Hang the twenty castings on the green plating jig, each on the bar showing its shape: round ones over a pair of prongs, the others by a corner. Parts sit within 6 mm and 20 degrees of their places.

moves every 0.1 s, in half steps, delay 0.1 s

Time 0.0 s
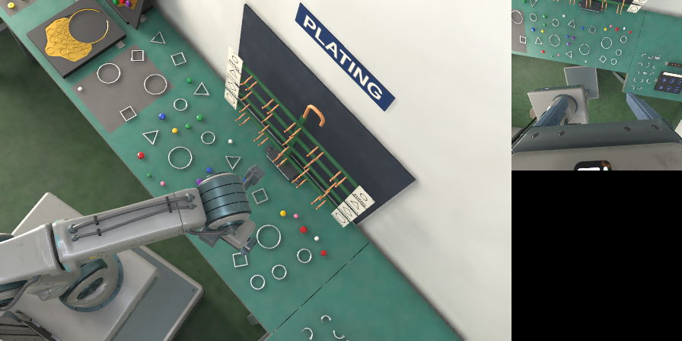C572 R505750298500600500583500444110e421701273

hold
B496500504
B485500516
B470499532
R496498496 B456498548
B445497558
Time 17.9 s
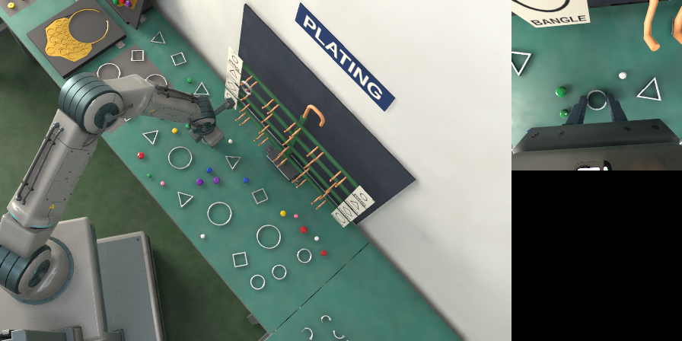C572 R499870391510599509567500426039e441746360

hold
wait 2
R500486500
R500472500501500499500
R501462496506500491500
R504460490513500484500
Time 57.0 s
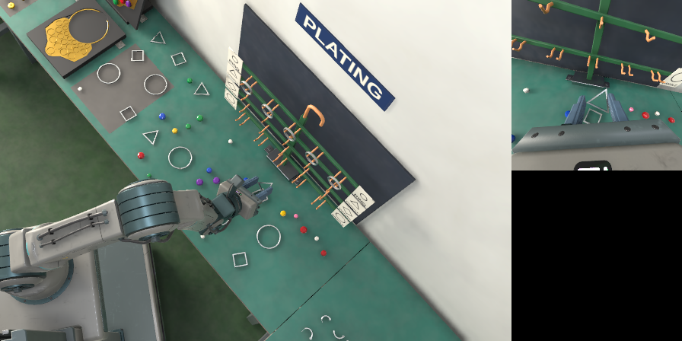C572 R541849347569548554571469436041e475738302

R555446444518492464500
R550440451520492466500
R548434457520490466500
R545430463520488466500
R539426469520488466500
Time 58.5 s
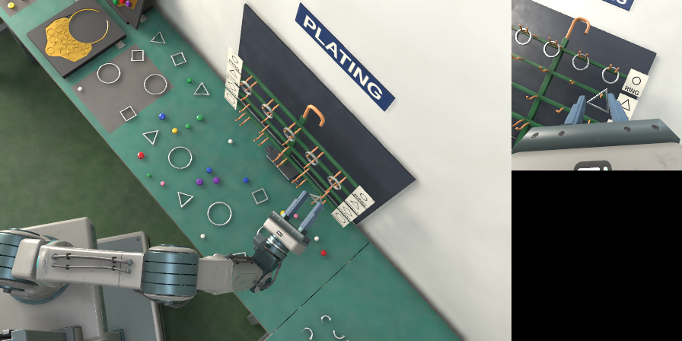C572 R564808331559470575557451434041e483752279

hold
hold
hold
R511496511
R523496522
R529500528
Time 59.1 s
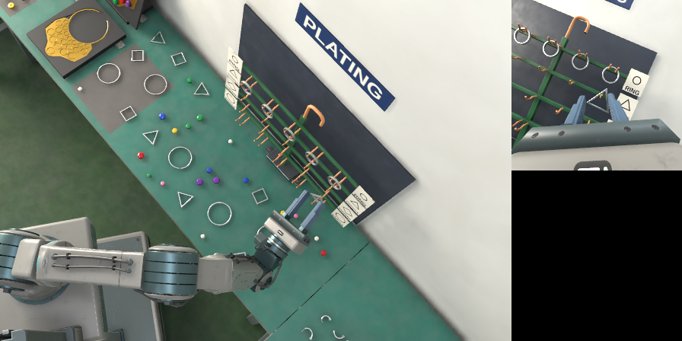C572 R566808333560470575557451435041e484753281

R526506522
R519514515
R511520511
R506520506
R501514501
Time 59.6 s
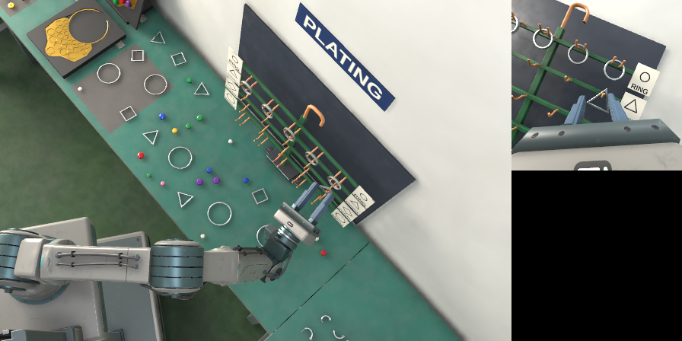C572 R571811337560470575557451434041e487758283

R499506499
hold
hold
R499502499499500499514
hold
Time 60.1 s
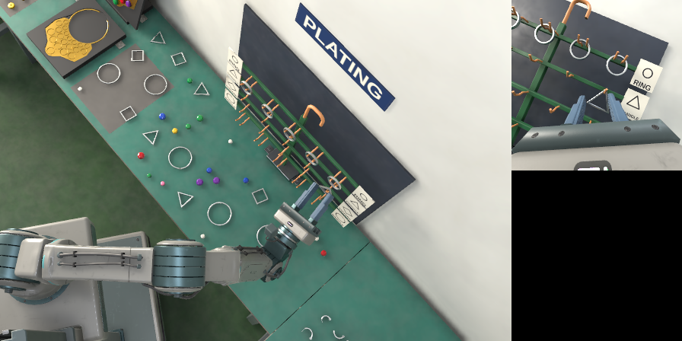C572 R571812337559470575557450435055e487758283

R500500500500500500500
hold
hold
R500498500
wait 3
R491504489
R480510478499500501500
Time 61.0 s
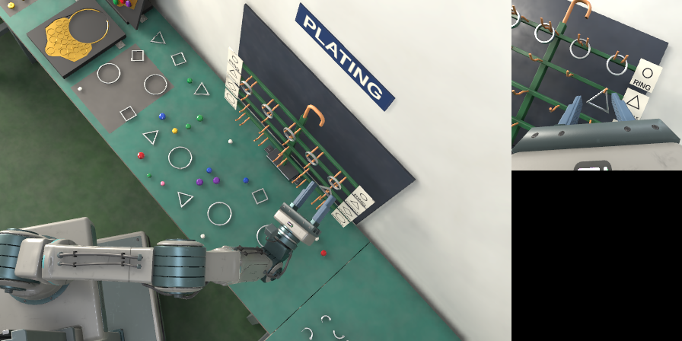C572 R571813337559470575557450435055e487758283

R472516478494502509500
R466520486489504520500
R462524496483506528500
R458528500480508531500e469440506
R455532506478508531500
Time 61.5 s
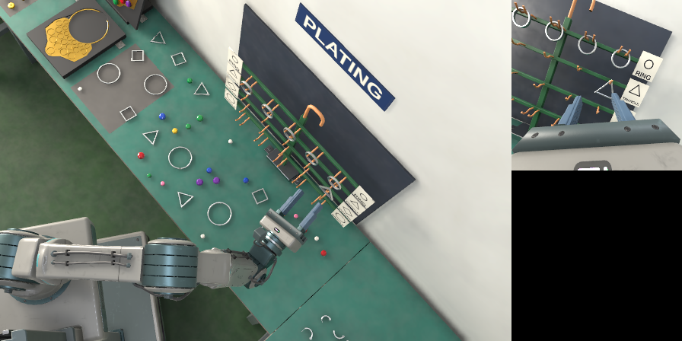C572 R562818333567490574563455437055e481748283

R452534512476508533500
R448536516476508533500
R444536517476510533500
R439538516479510533500
R436538516479510533500
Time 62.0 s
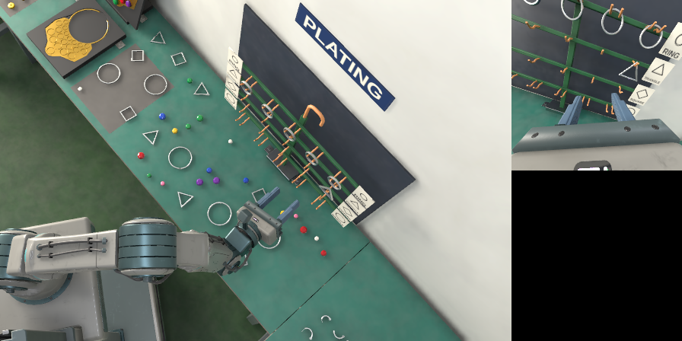C572 R547828337570524567570462440055e472734290

R435540515476510533500
R432538515476508533500
R429538515476508533500
R427538512478510534500
R424538512478510534500
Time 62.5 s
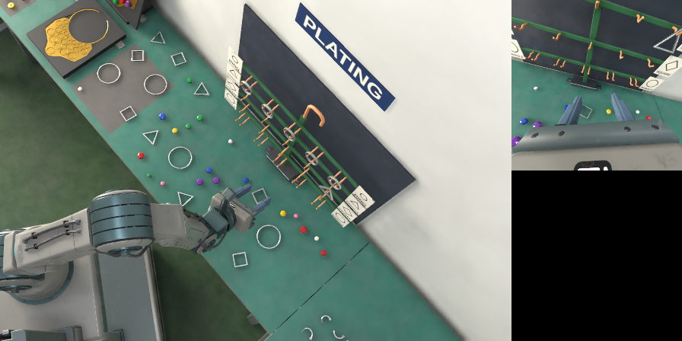C572 R529838341564556553575472440055e461724299

R424536509479510533500
R424536509479510533500
R422536508478508534500
R422534508478508534500
R422534508478508534500
